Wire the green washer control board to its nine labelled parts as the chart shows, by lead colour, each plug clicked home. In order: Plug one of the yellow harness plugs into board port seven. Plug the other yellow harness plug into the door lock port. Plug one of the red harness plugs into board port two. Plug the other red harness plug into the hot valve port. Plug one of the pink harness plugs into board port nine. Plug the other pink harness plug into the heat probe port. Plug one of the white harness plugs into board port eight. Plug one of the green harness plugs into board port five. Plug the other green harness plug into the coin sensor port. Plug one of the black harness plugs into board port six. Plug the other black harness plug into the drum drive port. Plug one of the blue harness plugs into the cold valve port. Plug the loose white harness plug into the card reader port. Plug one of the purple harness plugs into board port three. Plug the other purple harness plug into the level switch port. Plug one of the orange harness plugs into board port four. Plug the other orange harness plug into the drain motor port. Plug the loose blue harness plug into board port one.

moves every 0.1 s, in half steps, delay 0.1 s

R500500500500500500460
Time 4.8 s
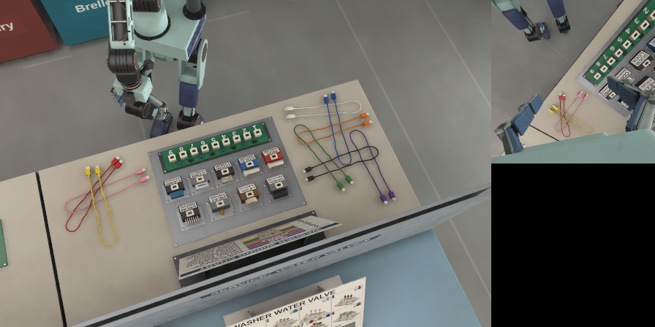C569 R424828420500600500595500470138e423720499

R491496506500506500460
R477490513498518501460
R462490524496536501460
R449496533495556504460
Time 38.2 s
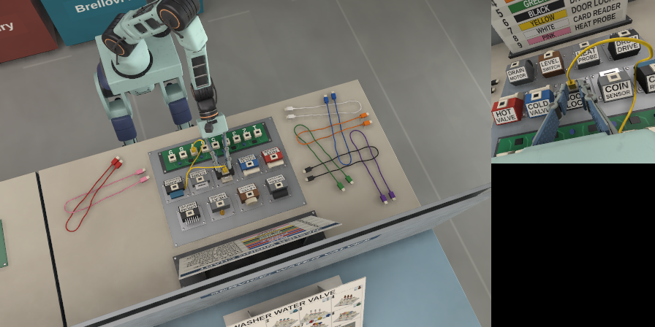C569 R492873389525565428406500467024e463741451

R494466513
R487438511503502501500
R483414500505506502500
R476414493512514504500
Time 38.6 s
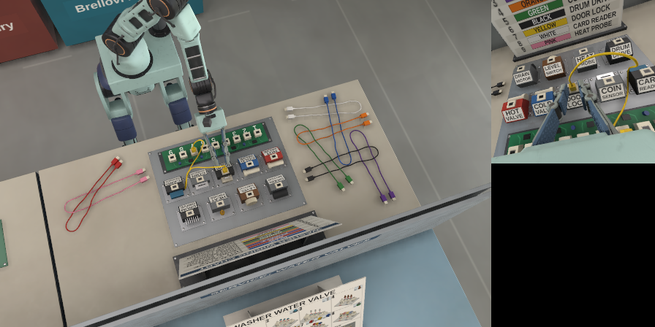C569 R490863391524566428405500468024e457734455

R472430490517520506500
R474444489519520505500
R476454488519520505500
R473462487519520503500
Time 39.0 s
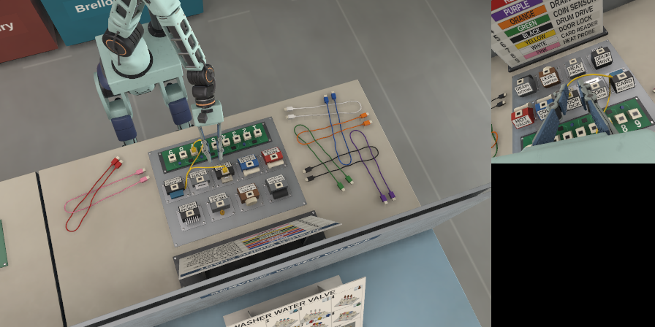C569 R484848388513575435402500481024e439723465

R470468484520522503500
R465468482522524502500
R458468480527528502500
R445468476534534499500
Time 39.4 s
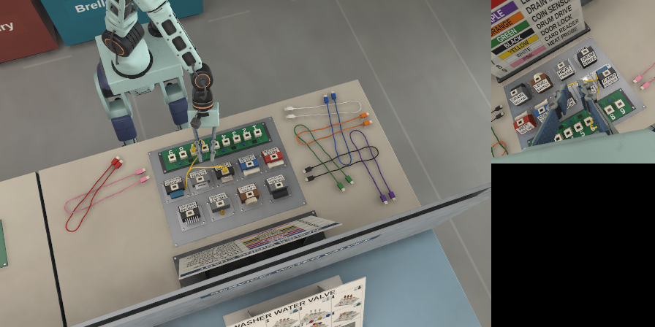C569 R477840384501584446400500498024e430720466

R432466469542542496500
R416468462550550491500
R403474457556556484500
R395486453555560476500
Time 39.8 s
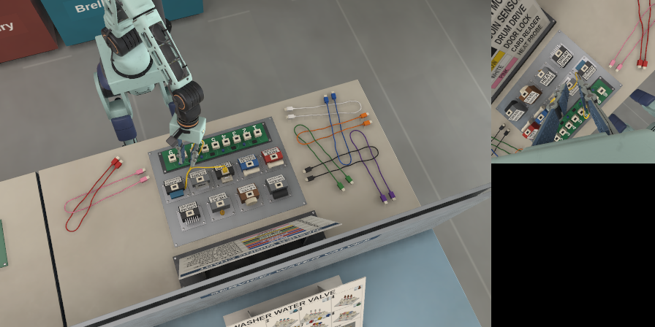C569 R461832377492597478405500532024e426721460

R391496453553562470500
R398508459546556469500
R411516465538550470500
R437524478523534478500e479532435
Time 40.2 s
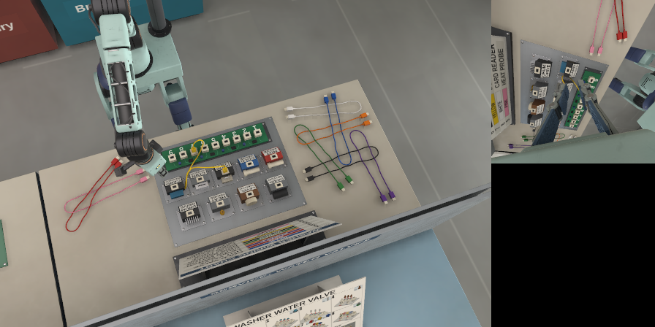C569 R438832368513598515427499569024e422727440

R463528489513518489500
R483520496505508496500
hold
R498502501
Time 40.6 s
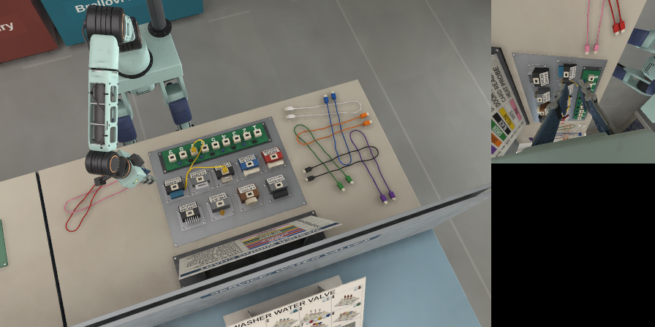C569 R431837365523595521437498577024e419732430

hold
hold
B498498500
B494492500
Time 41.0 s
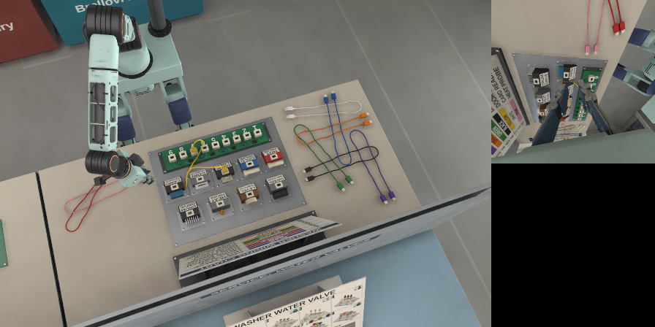C569 R431837365523595521437498577024e419732430

B490485500
B485478500
B481473500
B478469501
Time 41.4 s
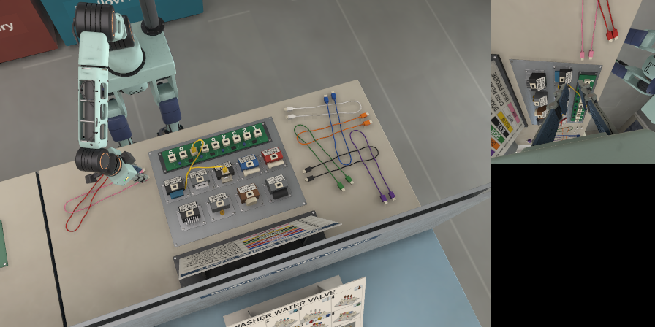C569 R423837368523595521436498577024e412732432

B477467501
B477467500
B477468500
B479471500
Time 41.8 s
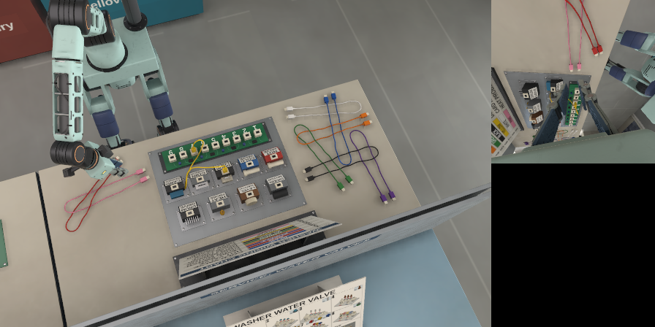C569 R406837372523595521436498577024e396732436

B482475500
B486481500
B491487500
hold
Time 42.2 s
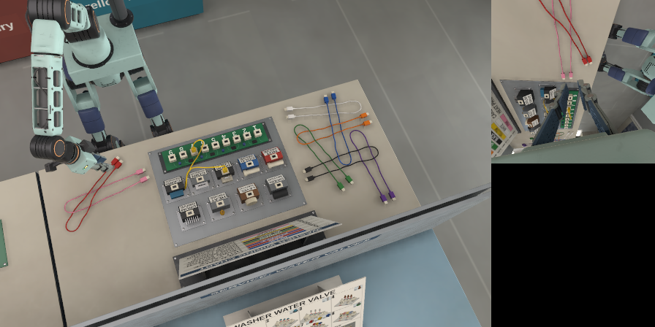C569 R394837376523595521436498577024e383732440

hold
hold
hold
hold
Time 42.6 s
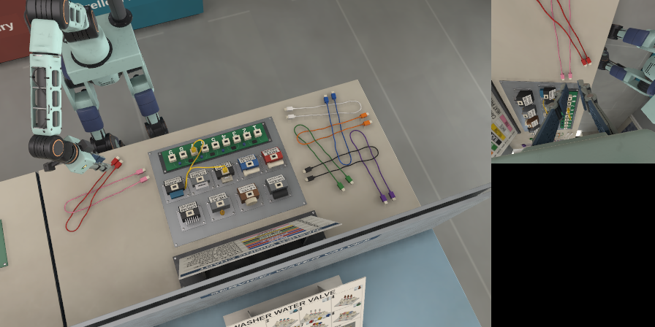C569 R394837376523595521436498577024e381732441

hold
hold
R504494490503496497500
R510494477507492491500
R514514471515486483500
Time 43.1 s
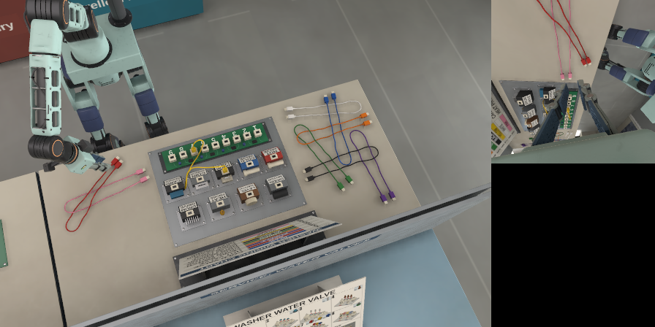C569 R394836375523595522435498576024e381733440

R513540480521478477500
R503566514522476474500
R490580551521480477500
R485582571517484483500
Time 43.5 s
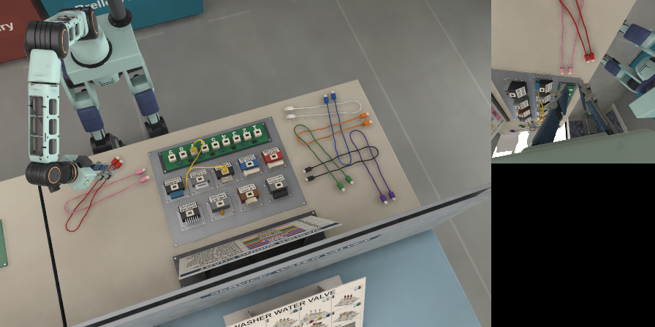C569 R396844373532586539425499566024e378745425

R482584569513488489500
R485580555510492492500e494528479
R488572541507494495500
R493564526
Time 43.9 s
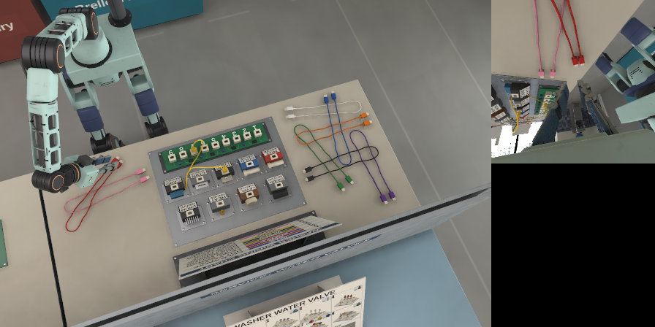C569 R392862387537578551419500559024e374752419

R497552514
R499536507500500500500
R499524503
R500512500
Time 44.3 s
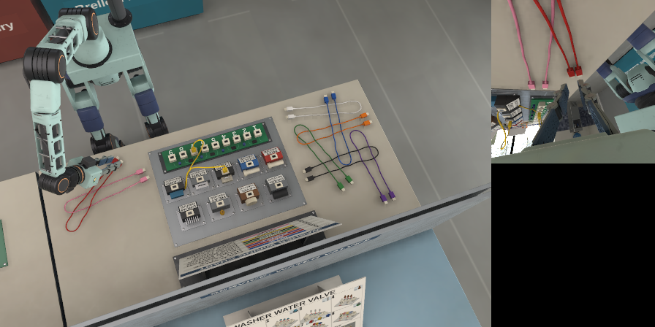C569 R391874391537576553418500557024e374757415

hold
R500500500
hold
R499500498500500500489
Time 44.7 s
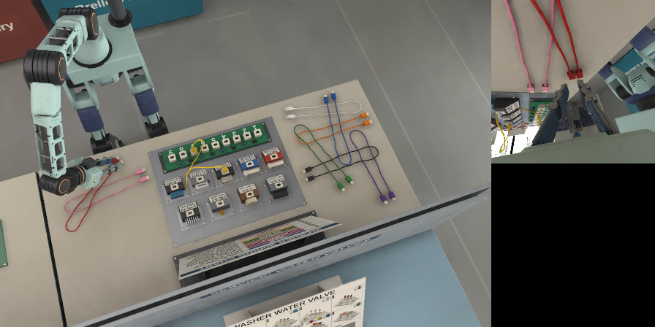C569 R391875391537577553418500557024e374758414

R499502496
R495504493
R493504492
R493504492
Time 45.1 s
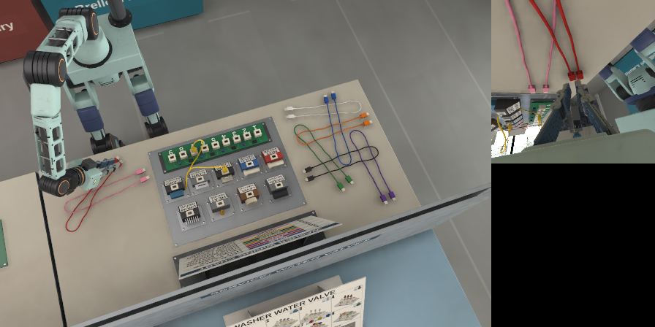C569 R391876390537576553418500557013e373759414

R493506492500502500500
R493506492
R493506492
R494504491
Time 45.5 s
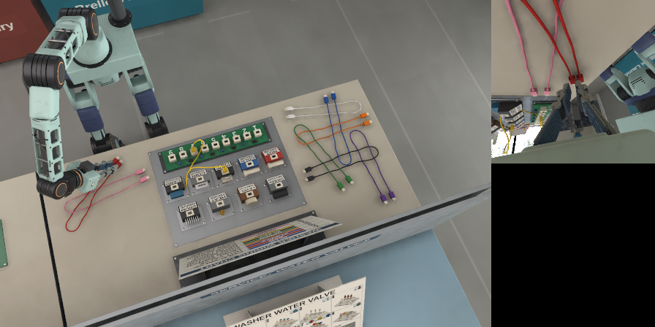C569 R389877388537576553418500558013e372760413

R494504491
R494504491
R496508495500502500500
R499510498
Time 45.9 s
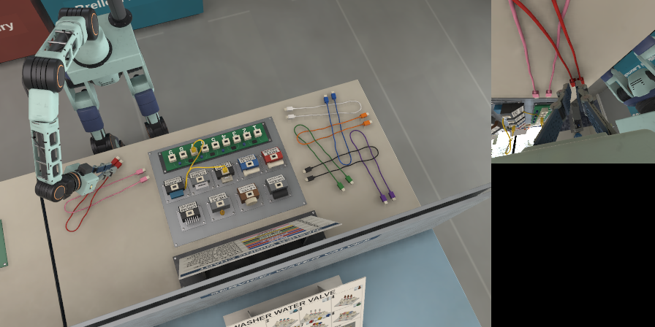C569 R388878386537576553419500558013e372762412

R500512500
R500512500
R500510500
R500508500
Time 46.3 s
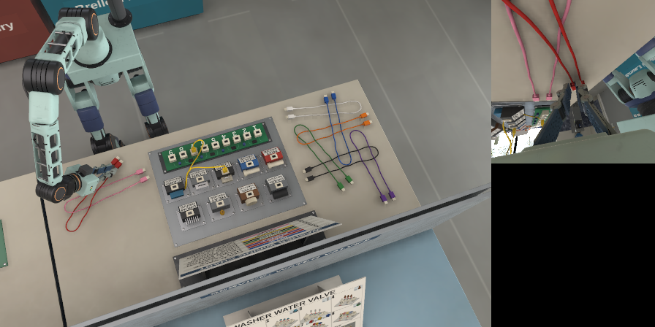C569 R388880386538576552419500559013e371764411

R500508500
R500508500
R500508500
R500506500e493502499
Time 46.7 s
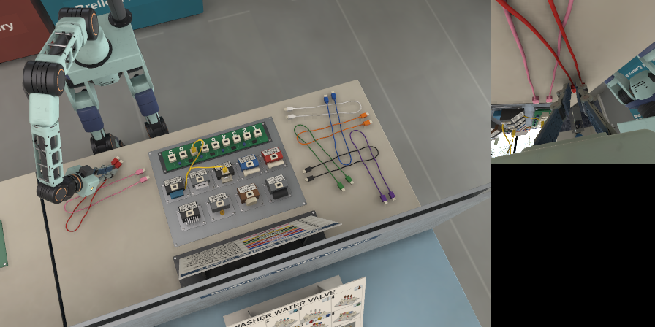C569 R388882386538576552419500559013e371765410

R500504500e487500499
R500504500e489500500
R500504500
R500506500
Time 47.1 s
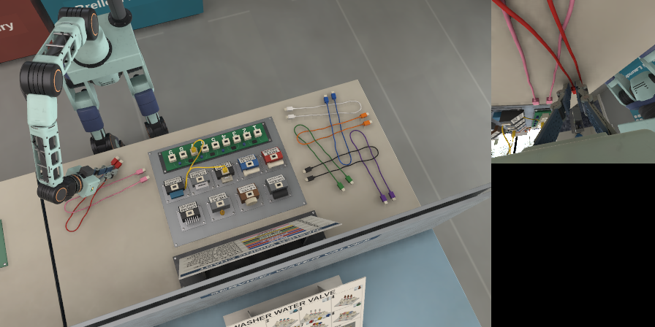C569 R388883386538576552419500559013e369765410

R500500500
hold
hold
hold
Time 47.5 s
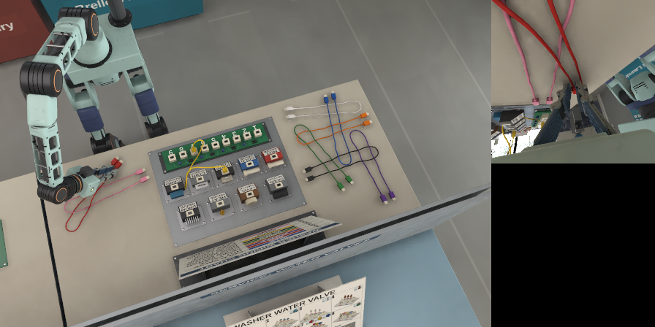C569 R388883386538576552419500559013e369766410

hold
hold
R502500499500500500487
hold
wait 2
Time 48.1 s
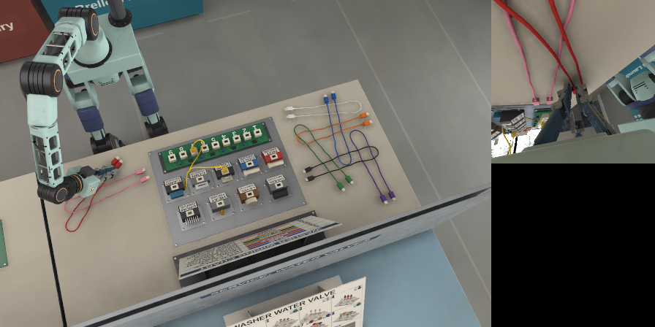C569 R388883386538576552419500559006e369766410

hold
hold
hold
hold
R499496498
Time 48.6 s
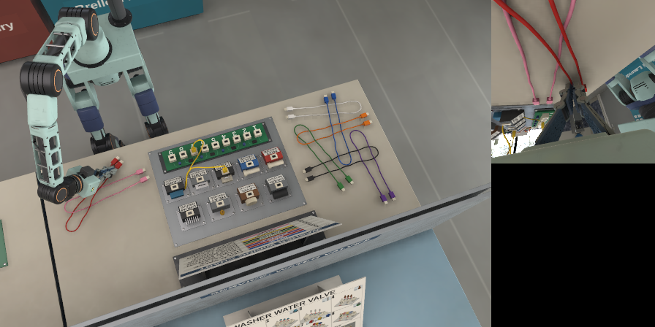C569 R388883386538576552419500559002e369766410

R502494495
R506494487
R512498480
R511500478
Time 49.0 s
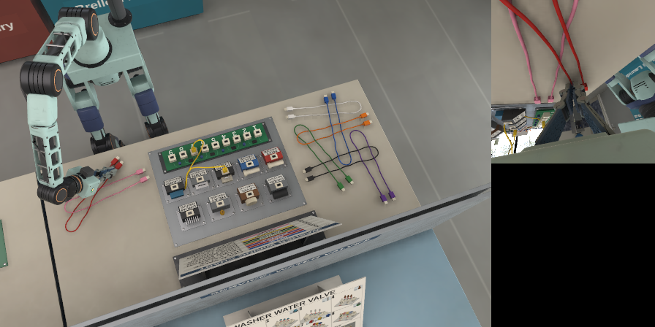C569 R389882385538576552419500559002e369766410

R510500481
R506504487
R503506492498500501521
R500504496
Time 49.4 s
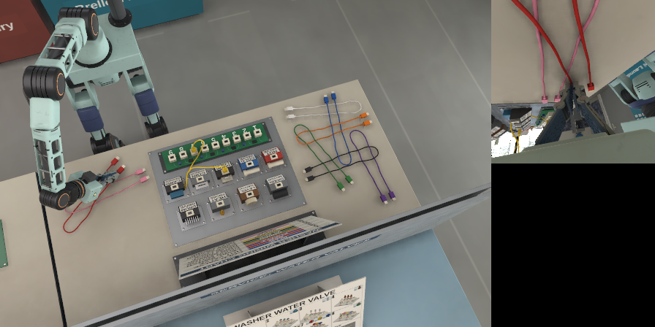C569 R391882381538576552419500559002e370769408

hold
hold
R502502499
hold
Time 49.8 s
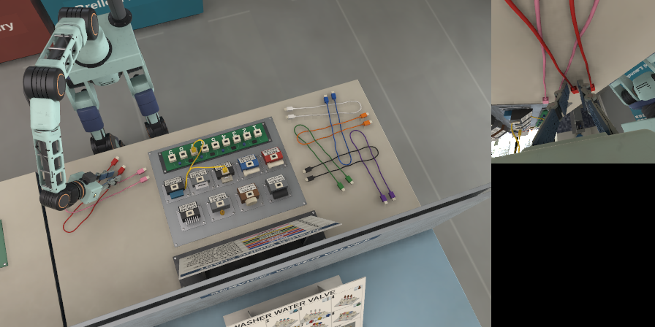C569 R391882380537577552419500558023e370769408

R500500500
R500484500
R501468502500496500500
R501470508500480500500
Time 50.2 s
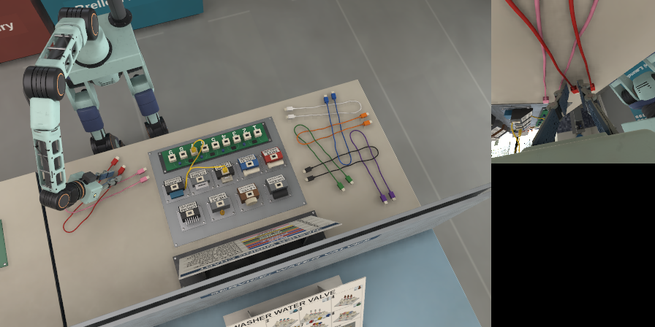C569 R391881380537577552419500559024e370768409

R504484516502464499500
R505492517500456500500e520506496
R503492518500452500500e508504499
R501492519500452500500e499502498
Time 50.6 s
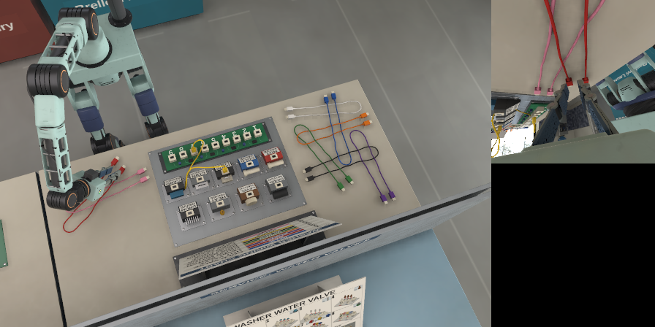C569 R391877383525577559408500539024e374766409

R502494516500456500500e497502499
R502496510500474500500e498500501
hold
hold
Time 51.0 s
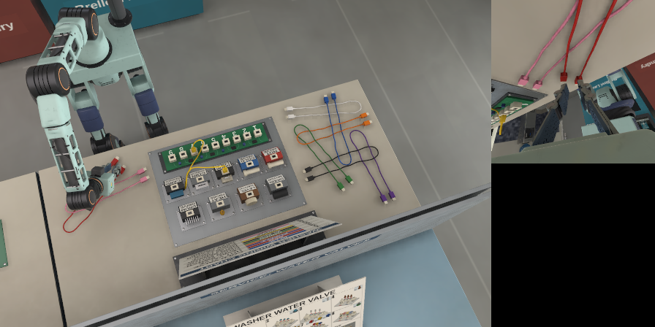C569 R392875386507577563401500510024e373767409

R500500500500500500500
R500498500500502500500
R502486499500508500500e484492502
R506476498500518500500e468486506
R510478498500534500500e463482510
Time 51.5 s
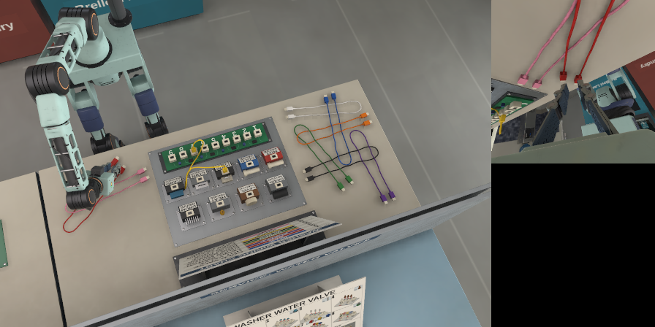C569 R392874386508577563401500513024e372766410

R513488499502548499500
R512504497502546499500
R507514497500536500500
R506520500500520500500
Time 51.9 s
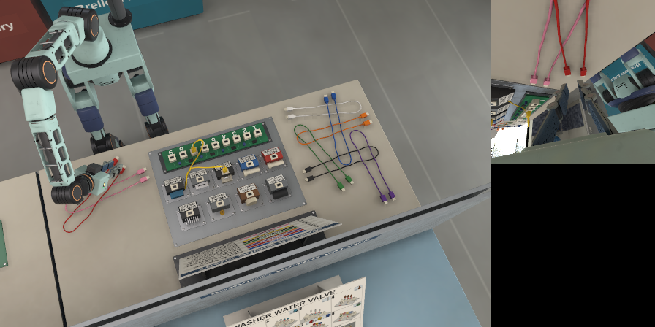C569 R394872386526577559409500541024e365762412

R504518499500510500500
R502512499
hold
hold
